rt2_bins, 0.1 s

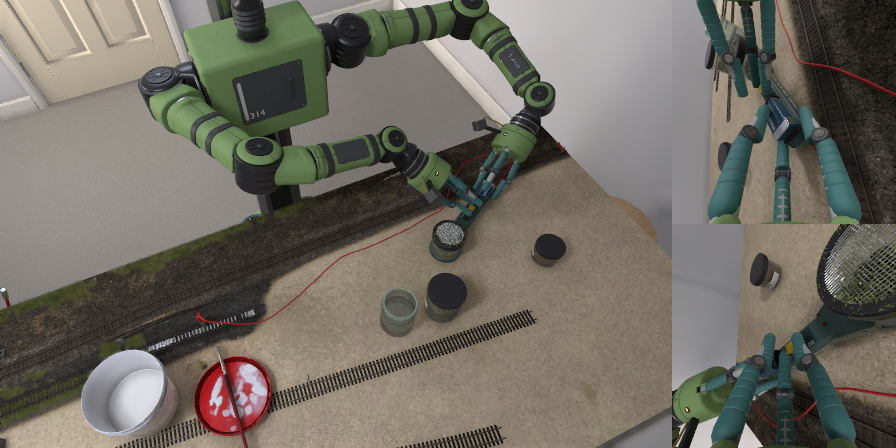R 494 316 52, 62 60 -50, 43 -79 -43, 24. L 462 381 37, 42 -74 -53, -88 -19 -43, 40. Camera 941 -166 875, -53 19 -83, 39 92 -4

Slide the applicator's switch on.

0 129 126 128 128 128 128 198 128 128 128 128 128 128 174
